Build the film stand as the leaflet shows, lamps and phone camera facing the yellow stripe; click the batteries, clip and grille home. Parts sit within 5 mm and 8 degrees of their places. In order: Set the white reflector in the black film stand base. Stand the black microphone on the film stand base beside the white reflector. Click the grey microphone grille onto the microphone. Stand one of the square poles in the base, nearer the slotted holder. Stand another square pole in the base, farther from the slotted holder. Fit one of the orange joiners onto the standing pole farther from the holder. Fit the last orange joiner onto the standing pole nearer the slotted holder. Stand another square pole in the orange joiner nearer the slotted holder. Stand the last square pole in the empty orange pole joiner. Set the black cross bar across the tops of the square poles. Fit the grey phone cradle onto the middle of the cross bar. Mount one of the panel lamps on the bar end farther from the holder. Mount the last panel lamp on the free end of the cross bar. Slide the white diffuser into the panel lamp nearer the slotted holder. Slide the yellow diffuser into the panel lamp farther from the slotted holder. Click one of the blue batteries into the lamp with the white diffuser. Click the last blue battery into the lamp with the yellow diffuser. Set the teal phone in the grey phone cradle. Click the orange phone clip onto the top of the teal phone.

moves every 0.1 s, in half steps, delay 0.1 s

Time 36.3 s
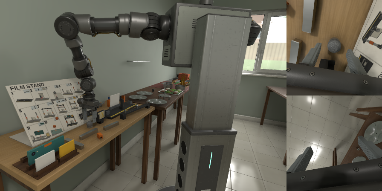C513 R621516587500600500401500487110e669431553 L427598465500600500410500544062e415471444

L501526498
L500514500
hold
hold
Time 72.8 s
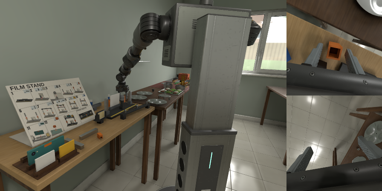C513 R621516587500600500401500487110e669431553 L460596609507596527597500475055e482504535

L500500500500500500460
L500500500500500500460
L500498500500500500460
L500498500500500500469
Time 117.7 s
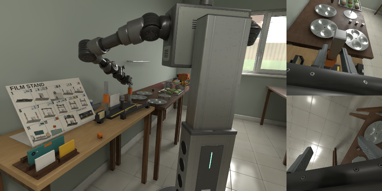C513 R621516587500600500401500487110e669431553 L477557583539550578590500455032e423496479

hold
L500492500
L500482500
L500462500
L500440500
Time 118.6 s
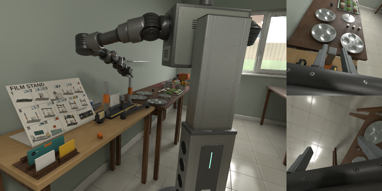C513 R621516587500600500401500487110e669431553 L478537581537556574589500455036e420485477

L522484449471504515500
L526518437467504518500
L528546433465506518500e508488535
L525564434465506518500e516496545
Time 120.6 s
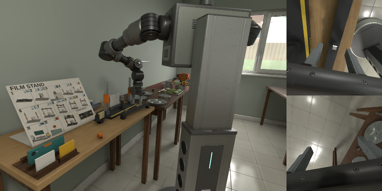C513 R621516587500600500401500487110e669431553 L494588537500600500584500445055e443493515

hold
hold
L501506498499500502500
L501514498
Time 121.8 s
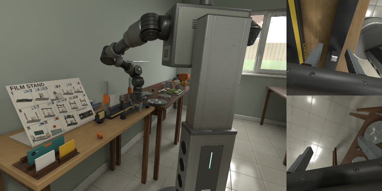C513 R621516587500600500401500487110e669431553 L494600537500600500584500445055e446500514

hold
L501500498500500500460
L500500500500500500460
L500500500500500500460
L500500500500500500460
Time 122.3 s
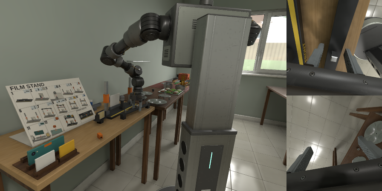C513 R621516587500600500401500487110e669431553 L494600537500600500584500445029e446500514

L500500500500500500465
hold
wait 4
L500488500
L500474500
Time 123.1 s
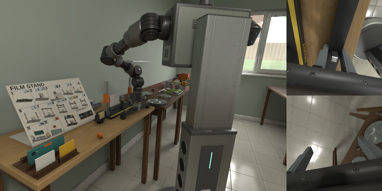C513 R621516587500600500401500487110e669431553 L494600537500600500584500445028e446500514

L495450502
L489428504500498500500
L480410504
L474398508500496500500e472420502
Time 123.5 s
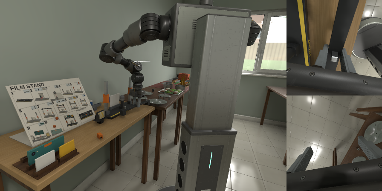C513 R621516587500600500401500487110e669431553 L492589538500600500584500446028e442492514

L469392509500496500500e474392508
L466390510500494500500e477386502
L464392510e478390491
Re500500500 L462392510498494499500e479392483
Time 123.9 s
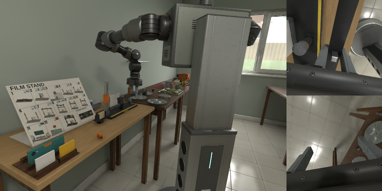C513 R621516587500600500401500487110e669431553 L486567539500600500586500449028e436471514

L462392510498494499500e483398476
L457396511e482410467
L449404513499496502500e482420463
L441414516500494500500e483426456
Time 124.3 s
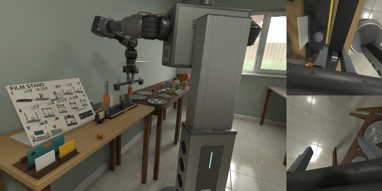C513 R621516587500600500401500487110e669431553 L476543542500600500588500452028e432452507

L433430519500494500500e485440457
L431448520500496500500e485464462
L440472518499496502500e489488477
L456492512e493500488
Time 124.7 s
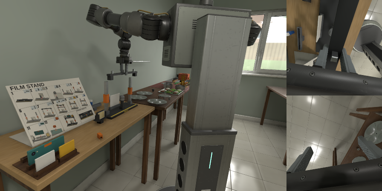C513 R621516587500600500401500487110e669431553 L464532545500600499589499455028e429443500

L476506508e495506496
L489512504e496506498
Le498504499
hold
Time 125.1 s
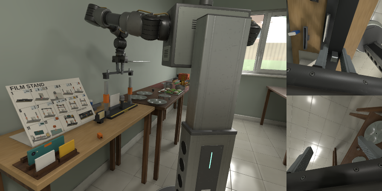C513 R621516587500600500401500487110e669431553 L459534547500600499590500456028e429444499

hold
hold
L500500500
L500504500
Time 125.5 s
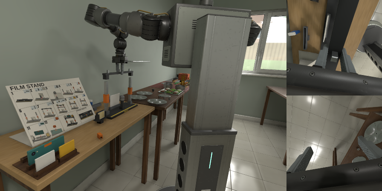C513 R621516587500600500401500487110e669431553 L459534547500600499590500456028e429445499

L502506501501498498500
L502508501
L500508500
L500510500
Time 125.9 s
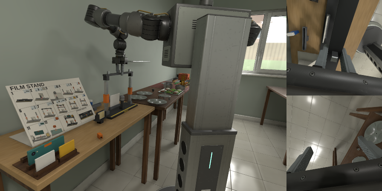C513 R621516587500600500401500487110e669431553 L459536547500600500590499456028e429446499

L500508500
L501508498
L501510498
L501510498
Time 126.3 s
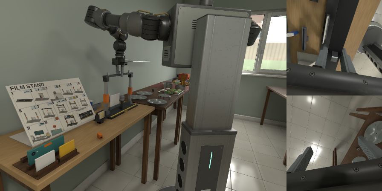C513 R621516587500600500401500487110e669431553 L459538547500600500590499456028e428447500

L500510500
L500508500
L500508500
L502508501
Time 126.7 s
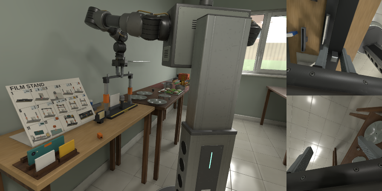C513 R621516587500600500401500487110e669431553 L459540547500600500590499456028e428448500

L501510498
L501510498
L500510500
L500508500
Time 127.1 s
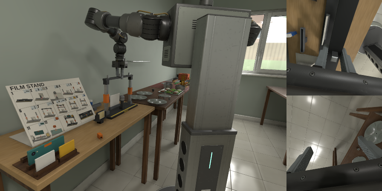C513 R621516587500600500401500487110e669431553 L459543547500600499590499456028e429450501

L500508500
L500510500
L500510500
hold
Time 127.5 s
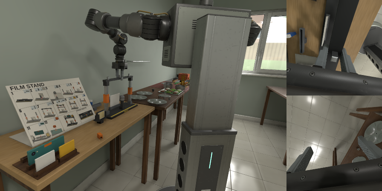C513 R621516587500600500401500487110e669431553 L459545547500600500590500456028e429451501

L501504498
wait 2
L500500500
hold
L500500500
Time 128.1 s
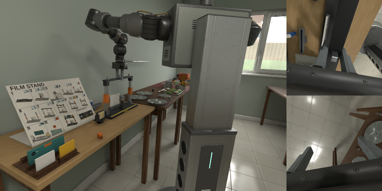C513 R621516587500600500401500487110e669431553 L459545547500600500590500456028e429451501

hold
L500498500
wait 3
L501498498500500500512
L501500498
hold
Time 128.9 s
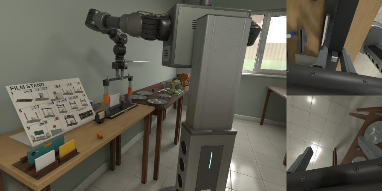C513 R621516587500600500401500487110e669431553 L459545547500600499590499456040e429451501

L500500500
hold
L500494500
L500484500
L500464500
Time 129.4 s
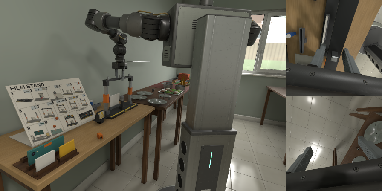C513 R621516587500600500401500487110e669431553 L459544547500600499590499456040e429450501

L498442499
L488434497
L473444496500500500504
L450474494
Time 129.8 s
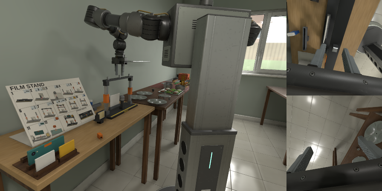C513 R621516587500600500401500487110e669431553 L458533547500600500590500456040e427445497

L428510492
L414540490
L409558490e483526474
L416572491
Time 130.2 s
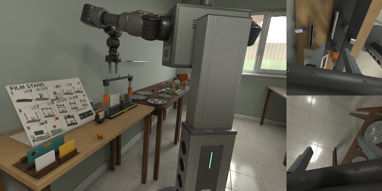C513 R621516587500600500401500487110e669431553 L440537545501600499590499456044e423449490

L427582491
L435592491501502503500
L439598493e494560499
L443602495
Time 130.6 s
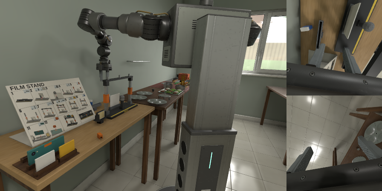C513 R621516587500600500401500487110e669431553 L426555543500600499590500455044e422458490

L444604493e500568509
L449602495
L452604494
L460598496
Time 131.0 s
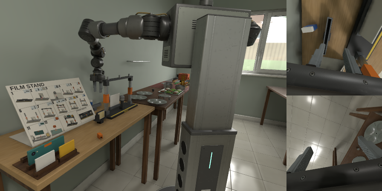C513 R621516587500600500401500487110e669431553 L416574542500600499590500456044e423471493

L472584498
L485564499
L493542501
L498522499
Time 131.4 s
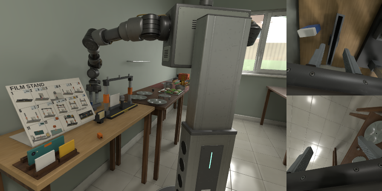C513 R621516587500600500401500487110e669431553 L410590541500600499590500456044e427481497

hold
hold
hold
L500500500
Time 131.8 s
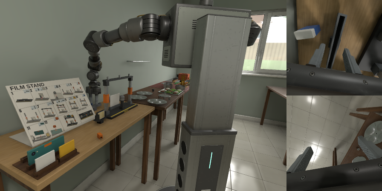C513 R621516587500600500401500487110e669431553 L411592541500600500590500456044e427481497

L500506500
L502512501
L502524501
L501530503
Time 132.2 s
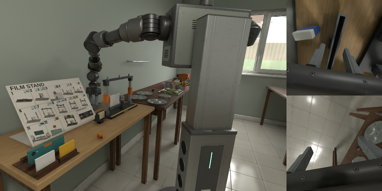C513 R621516587500600500401500487110e669431553 L411595542500600500590500456044e428483498

L500528500
L500520500
hold
L502502501
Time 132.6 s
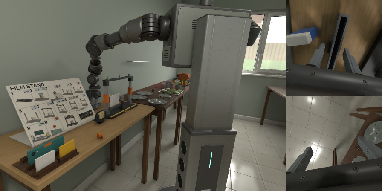C513 R621516587500600500401500487110e669431553 L411599542500600500590500456044e430487500

hold
L500500500500500500460
L500500500500500500460
L500500500500500500460
L500500500500500500471
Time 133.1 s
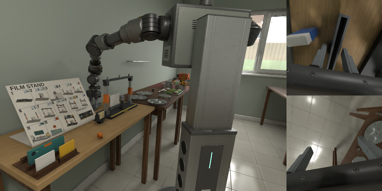C513 R621516587500600500401500487110e669431553 L411599542500600500590500456022e430487500

hold
hold
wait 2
L501488498
L503472499
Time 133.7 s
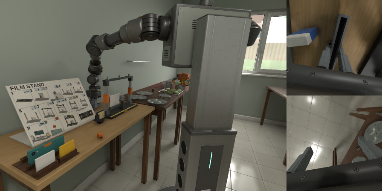C513 R621516587500600500401500487110e669431553 L411599542500600500590500456019e429486500

L509448500
L515428501
L524410501
L533398500
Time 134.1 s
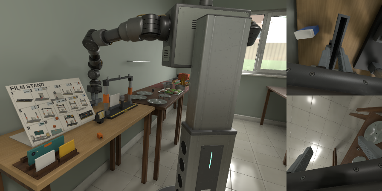C513 R621516587500600500401500487110e669431553 L414582542500600500590500456019e425476494

L542394500
L546394502e485442475
L547392500e487446476
L546392502e492448480
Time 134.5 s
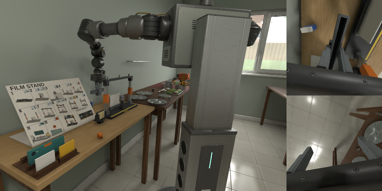C513 R621516587500600500401500487110e669431553 L423560542499600500590501456019e421465488

L546394502e494452484
L547396500e501454494
L553398501e504448497
L558404504e509440504
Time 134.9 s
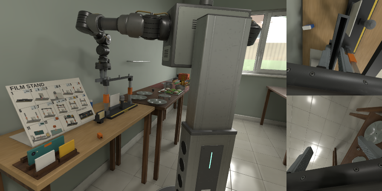C513 R621516587500600500401500487110e669431553 L433539542500600501590501456019e421455485

L572414503e514434511
L582426504e523432522
L590444503e525442527
L590460503e525458532
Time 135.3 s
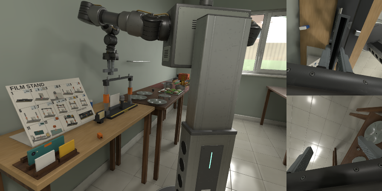C513 R621516587500600500401500487110e669431553 L448526543499600500590501456019e425442489

L577478501
L559494502
L535510501
L515516501
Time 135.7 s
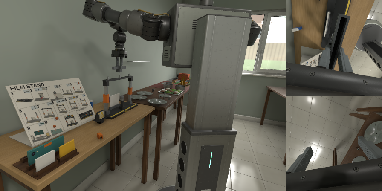C513 R621516587500600500401500487110e669431553 L460524543499600500590500456019e428439495

hold
L500504500
hold
hold
L498502508
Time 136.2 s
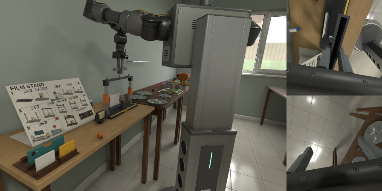C513 R621516587500600500401500487110e669431553 L461526543500600500590500456019e428440495

L494506517
L492508521500498500500
L495508520
hold
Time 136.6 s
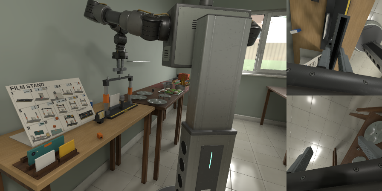C513 R621516587500600500401500487110e669431553 L460527546500600500590500456019e429440498

L500502504
hold
hold
hold
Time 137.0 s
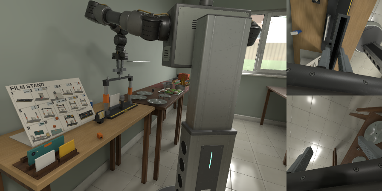C513 R621516587500600500401500487110e669431553 L459528547500600500590500456019e429440498

L499500497
L499502497
L499504497
L501508498
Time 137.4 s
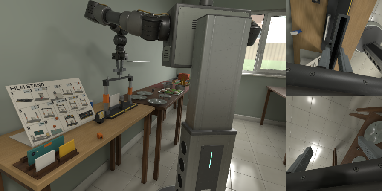C513 R621516587500600500401500487110e669431553 L459528547500600500590500456019e429441498

L500510500
L500510500
L500510500
L501510498
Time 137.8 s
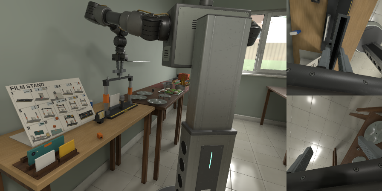C513 R621516587500600500401500487110e669431553 L459530547500600500590500456019e429442498

L501510498
L500508500
L500508500
L500510500
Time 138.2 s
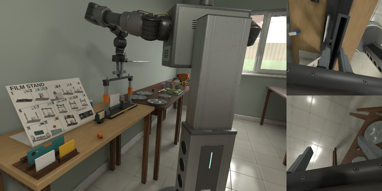C513 R621516587500600500401500487110e669431553 L459533547500600500590500456019e429443499

L501510498
L501510498
hold
hold
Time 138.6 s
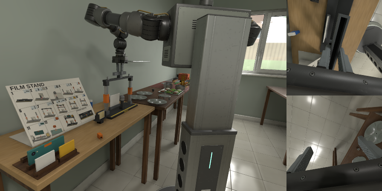C513 R621516587500600500401500487110e669431553 L459534547500600500590500456019e429444499

hold
hold
L498502499498500499511
hold
L500502500
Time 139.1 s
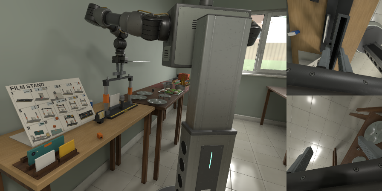C513 R621516587500600500401500487110e669431553 L459534547500600499590500456028e429444499

hold
L500494500
L500484500
L499470506503500499500
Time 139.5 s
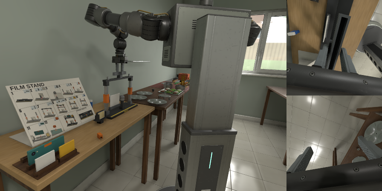C513 R621516587500600500401500487110e669431553 L459532547500600499590499456030e429443499

L497460516e504474495
L491458533505500498508
L487462556506500496500
L480478575508500497500
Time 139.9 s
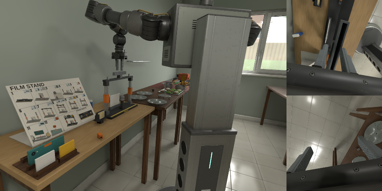C513 R621516587500600500401500487110e669431553 L457525554502600503590499456032e431439499

L477502584508500497500
L476528586509500495500
L480550575511500496500
L482570565511500496500
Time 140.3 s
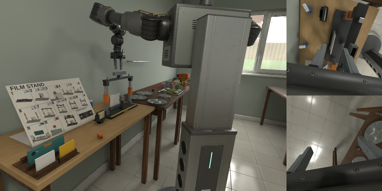C513 R621516587500600500401500487110e669431553 L453529571505600508590499456038e435443508

L486586553511500496500
L488598548512500494500
L488600543513500495500e510558525
L488602543512500497500e516560527
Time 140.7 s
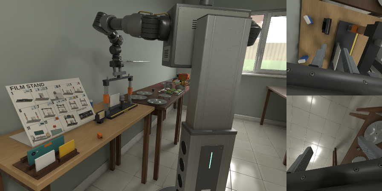C513 R621516587500600500401500487110e669431553 L450548581508598515590499456038e437454514

L490602544511500496500e515570529
L491600542511500496500e521578526
L491602538511500496500e525578527
L492594530508500497500
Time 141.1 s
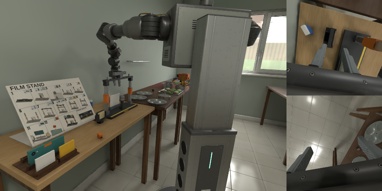C513 R621516587500600500401500487110e669431553 L448568590511597522590500456038e442469520

L494582522505500498500
L498562513505500498500
L499540506
L500522500
